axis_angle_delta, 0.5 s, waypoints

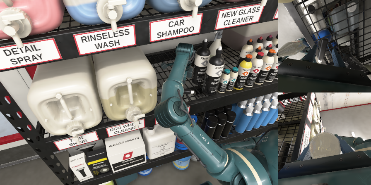R 304 219 775, 7 76 64, -99 12 -3, 77. L 490 217 999, 10 -6 -99, 81 -57 12, 50. Camera -114 564 1552, 74 -16 -65, -27 -96 -7

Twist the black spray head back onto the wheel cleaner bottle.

right position: 0.0 0.0 0.0; gripper: 6.7
left position: -0.1 -0.1 -4.3; rotation: 0.04 1.00 0.08 8.2
